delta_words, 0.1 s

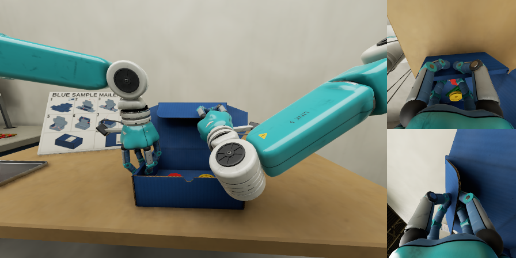R 42 48 378, -11 -27 96, -65 75 14, 1, tips 0 -6 120, 8 0 123, 0 8 123, -9 0 121. L -125 182 299, 1 99 11, -65 -8 75, 11, tips 0 13 120, 13 0 123, 0 -11 122, -10 0 122. Base. Head 0 14. Camera 246, 0 25 97, 100 0 0

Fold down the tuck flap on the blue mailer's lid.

R right 2 down 21 away 4 tipnear 3 cw 1 tipright 1 close 1t500525478i461501458m500462458r537500463 L up 1 away 1 tipaway 0 close 11t500478484i458498456m500539459r536497464 B500500500
